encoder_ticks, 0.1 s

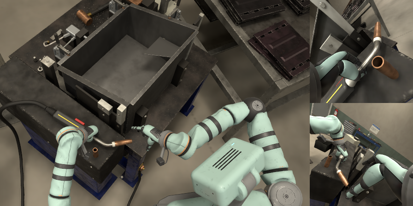R joints 111 25 -75 117 67 -86 125, 411 180 938, 9 35 -93, 84 48 26, 60, tips 13 -11 103, 13 88 104, 5 36 63. L joints 19 54 14 112 105 -100 6, 481 357 797, -1 0 -100, -72 69 0, 0, tips 14 -37 102, 18 -43 104, 6 -40 102. Torso joints 139. Camera 36 332 1982, 44 -19 -88, -16 -98 14
3310,2330,1192,3383,2806,1069,3471,60,13,-11,103,13,88,104,5,36,63,2267,2659,2204,3318,3247,912,2117,0,14,-37,102,18,-43,104,6,-40,102,139

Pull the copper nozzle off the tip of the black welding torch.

3299,2320,1202,3391,2912,972,3617,60,13,-10,103,14,89,104,5,36,62,2268,2664,2205,3321,3253,911,2120,0,14,-63,86,15,-20,90,4,-33,98,137
